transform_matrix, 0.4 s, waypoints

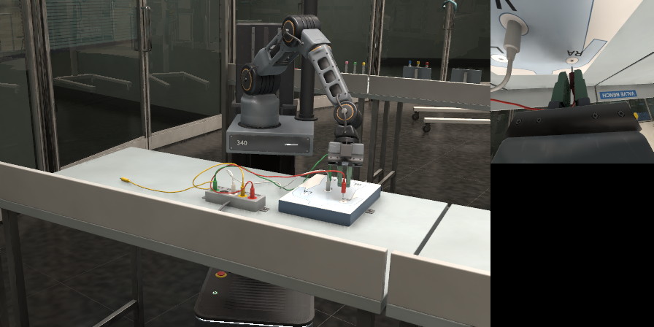R 583 283 92, 50 -3 -86, 5 100 -1, 11. Base. Camera 2110 188 598, -95 -11 -29, -12 99 1
matrix: -0.862 0.054 0.505 0.583 0.043 0.999 -0.034 0.283 -0.506 -0.007 -0.863 0.092; gripper: 0.011
base: 0.000 0.000 0.000

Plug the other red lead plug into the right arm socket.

matrix: -0.862 0.056 0.504 0.583 0.045 0.998 -0.035 0.282 -0.505 -0.008 -0.863 0.091; gripper: 0.000
